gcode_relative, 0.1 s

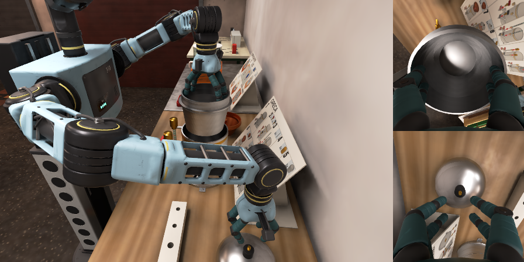R 590 -316 120, 1 0 -100, -99 -16 -1, 41, tips 19 -29 131, 19 28 131, -19 29 131, -19 -29 131. L 454 15 344, -1 0 -100, 86 -51 0, 112, tips 18 64 132, 19 -67 130, -19 -67 130, -19 64 131. Base. Camera 492 -646 634, -9 83 -55, 100 10 -2

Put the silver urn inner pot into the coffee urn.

T1 G91 G1 X0.0 Y0.0 Z0.0 A0.0 B0.0 C0.0 S40.7
T2 G91 G1 X-0.1 Y2.0 Z0.2
